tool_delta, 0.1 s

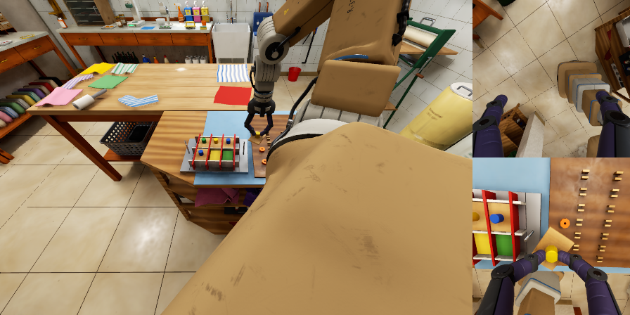R 85 414 472, 0 100 0, 100 0 0, 14, tips 0 -15 145, 0 15 146. L -442 227 -210, 0 100 0, 50 0 87, 126, tips 0 75 146, 0 -74 147. Base. Head -60 50. Camera 566, 0 77 64, 100 0 0

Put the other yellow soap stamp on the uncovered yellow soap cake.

R490443499501500483486t500516493i500475488 L500500500500500500500 B500500500
